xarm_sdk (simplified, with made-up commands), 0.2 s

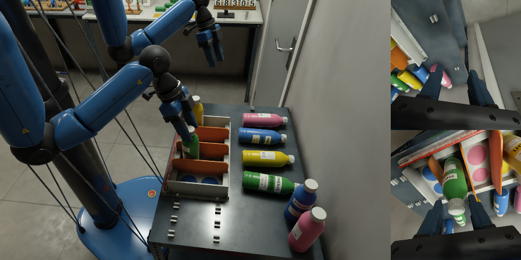R 359 -66 1025, 35 -7 -94, 19 98 0, 46. L 417 302 1051, 32 -18 -93, 47 88 -1, 46. Base. Camera 442 -555 1517, -9 71 -70, 99 12 -2
right.set_servo_cartesian([359.5, -65.5, 1025.1, -179.7, 20.7, 169.4])
right.set_gripper_position(418)
left.set_servo_cartesian([416.7, 302.0, 1051.1, -179.6, 21.7, 151.9])
left.set_gripper_position(416)
base.move(0.0, 0.0, 0.0)

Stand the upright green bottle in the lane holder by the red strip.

right.set_servo_cartesian([359.6, -65.4, 1026.0, -179.7, 20.2, 173.0])
right.set_gripper_position(318)
left.set_servo_cartesian([416.7, 301.9, 1051.4, -179.6, 21.7, 151.9])
base.move(0.1, 0.0, 0.0)
